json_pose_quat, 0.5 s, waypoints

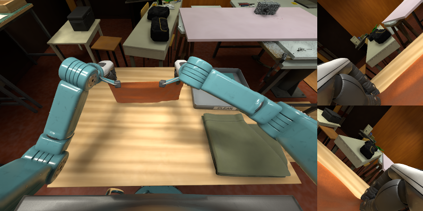R 567 -83 914, 24 -1 -97, 97 -1 24, 0, tips 14 36 126, 21 49 125, 4 49 126. L 564 195 914, 23 1 -97, -97 -3 -23, 0, tips 15 -36 125, 21 -48 125, 4 -49 125. Base. Head 0 55. Camera 160 0 1302, 57 0 -82, 0 -100 0
{"right": {"position": [0.567, -0.083, 0.914], "rotation": [0.086, 0.707, 0.697, 0.084], "gripper": 0.000, "thumb": [0.014, 0.036, 0.126], "index": [0.021, 0.049, 0.125], "middle": [0.004, 0.049, 0.126]}, "left": {"position": [0.564, 0.195, 0.914], "rotation": [0.086, -0.711, 0.693, -0.081], "gripper": 0.000, "thumb": [0.015, -0.036, 0.125], "index": [0.021, -0.048, 0.125], "middle": [0.004, -0.049, 0.125]}, "base": [0.000, 0.000, 0.000], "head": [0.000, 0.961]}

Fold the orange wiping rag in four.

{"right": {"position": [0.577, -0.098, 0.924], "rotation": [0.095, 0.709, 0.693, 0.093], "thumb": [0.020, 0.075, 0.107], "index": [0.018, 0.025, 0.112], "middle": [0.005, 0.037, 0.119]}, "left": {"position": [0.576, 0.182, 0.924], "rotation": [0.095, -0.706, 0.696, -0.091], "thumb": [0.019, -0.072, 0.107], "index": [0.018, -0.025, 0.113], "middle": [0.005, -0.038, 0.119]}, "head": [-0.002, 0.960]}
